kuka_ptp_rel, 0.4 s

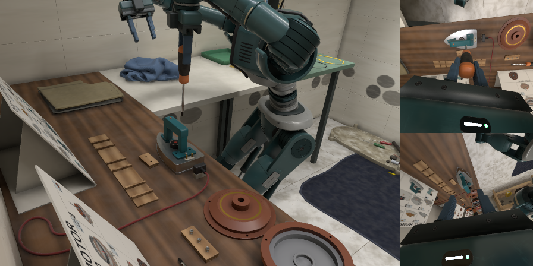R joints 103 18 -77 69 -54 93 135, 473 9 317, -24 50 -83, -95 -28 11, 50. L joints 129 63 -95 105 -63 112 -126, 377 304 328, 1 -3 -100, -13 99 -3, 28. Torso joints 354. Base. Camera 494 1134 558, -17 -86 -48, -98 17 4

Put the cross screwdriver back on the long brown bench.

R: PTP_REL {A1 0.95, A2 0.95, A3 -1.25, A4 1.73, A5 0.10, A6 -1.86, A7 8.60}
L: PTP_REL {A1 0.44, A2 -3.26, A3 -0.27, A4 -1.56, A5 1.82, A6 -1.81, A7 18.64}
L: GRIP(8.0)
